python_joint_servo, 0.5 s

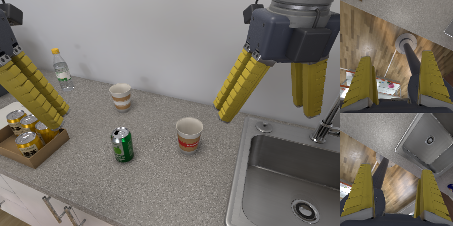R joints 116 44 -82 125 -103 124 -139, 403 -192 354, 0 0 -100, 0 -100 0, 110. L joints 107 43 -69 124 -113 139 -144, 401 196 363, 0 0 -100, 0 -100 0, 110. Camera 145 -16 562, 80 -7 -60, -9 -100 -1
right.servo_j([2.020, 0.773, -1.427, 2.180, -1.796, 2.171, -2.420])
right.gripper.move(0.110)
left.servo_j([1.872, 0.747, -1.209, 2.171, -1.967, 2.418, -2.513])
left.gripper.move(0.110)

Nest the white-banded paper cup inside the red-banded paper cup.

left.servo_j([1.879, 0.731, -1.287, 2.100, -2.055, 2.356, -2.569])
